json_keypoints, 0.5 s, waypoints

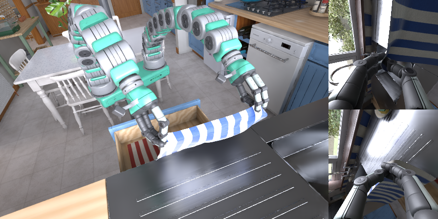R 878 -317 1137, 70 -3 -72, -68 -35 -65, 0, tips 0 5 142, 12 3 145, -12 9 144. L 972 -34 1127, 79 -21 -58, -56 15 -81, 0, tips 0 6 146, 12 -1 147, -12 -1 146. Camera 1141 -469 1495, -64 41 -65, 62 77 -13
{"right": {"points": [793.8, -313.8, 1223.0, 884.3, -313.5, 1143.6, 870.8, -320.4, 1130.6], "thumb": [0.0, 4.7, 142.3], "index": [11.5, 3.0, 145.3], "middle": [-11.5, 9.4, 144.0]}, "left": {"points": [877.2, -8.1, 1196.6, 966.0, -32.2, 1118.9, 977.2, -35.2, 1135.2], "thumb": [0.0, 6.0, 145.7], "index": [11.5, -1.1, 146.8], "middle": [-11.5, -1.3, 146.4]}}

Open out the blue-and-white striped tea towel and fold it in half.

{"right": {"points": [837.1, -331.0, 1191.8, 931.0, -332.2, 1116.5, 918.0, -339.0, 1103.0], "thumb": [0.0, 23.5, 129.4], "index": [11.5, -14.4, 135.9], "middle": [-11.5, -1.6, 139.0]}, "left": {"points": [913.7, -22.2, 1158.3, 1010.3, -48.3, 1091.3, 1019.7, -50.8, 1108.8], "thumb": [0.0, -21.0, 128.8], "index": [11.5, 19.9, 134.7], "middle": [-11.5, 18.6, 134.6]}}
